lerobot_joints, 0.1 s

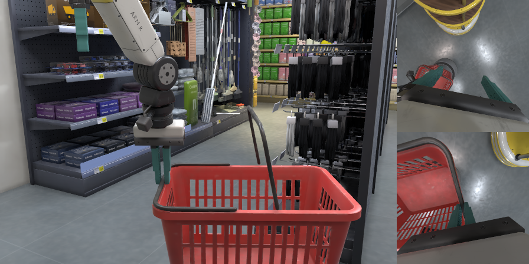R joints -6 76 12 74 -25 29 -42, 684 56 644, 6 17 -98, -95 32 0, 10. L joints -4 20 -10 116 -8 43 0, 521 212 956, 0 0 -100, 0 100 0, 110. Camera 544 -754 943, 27 94 -22, 96 -28 -1
{"right_j1.pos": -5.7, "right_j2.pos": 76.0, "right_j3.pos": 12.1, "right_j4.pos": 73.8, "right_j5.pos": -24.8, "right_j6.pos": 29.3, "right_j7.pos": -42.0, "right_grip.pos": 9, "left_j1.pos": -4.0, "left_j2.pos": 20.2, "left_j3.pos": -10.4, "left_j4.pos": 116.2, "left_j5.pos": -8.1, "left_j6.pos": 43.1, "left_j7.pos": 0.2, "left_grip.pos": 100}

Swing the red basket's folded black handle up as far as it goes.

{"right_j1.pos": -5.1, "right_j2.pos": 75.7, "right_j3.pos": 12.6, "right_j4.pos": 74.4, "right_j5.pos": -24.7, "right_j6.pos": 28.7, "right_j7.pos": -42.4, "right_grip.pos": 0, "left_j1.pos": -4.0, "left_j2.pos": 20.2, "left_j3.pos": -10.4, "left_j4.pos": 116.2, "left_j5.pos": -8.1, "left_j6.pos": 43.1, "left_j7.pos": 0.2, "left_grip.pos": 100}
